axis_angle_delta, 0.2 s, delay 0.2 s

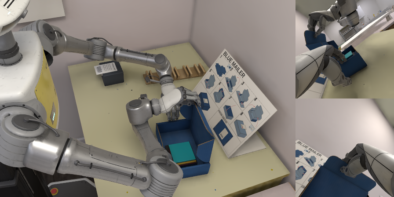R 643 41 266, 87 3 -49, 50 0 87, 0, tips 17 43 134, 26 56 136, 6 57 135, -11 59 131. L 577 156 67, 2 -50 -86, -3 86 -50, 60, tips 12 -13 134, 24 -88 135, 7 -90 136, -11 -89 131. Base. Camera 328 -710 1074, 12 70 -71, 99 -16 1

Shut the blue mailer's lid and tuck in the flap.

right position: -1.4 0.0 -1.4; rotation: 0.06 -1.00 0.00 13.9; thumb: -0.7 3.2 -1.6; index: -0.4 -1.7 -0.8; middle: -0.1 -0.9 -0.5; ring: -0.1 -0.6 -0.3
left position: 0.0 -0.1 -0.7; rotation: 0.91 0.39 0.11 1.2; gripper: 5.7; thumb: 0.0 0.0 0.0; index: 0.0 0.0 0.0; middle: -0.1 0.6 0.1; ring: 0.0 0.0 0.0
base: 0.0 0.0 0.0
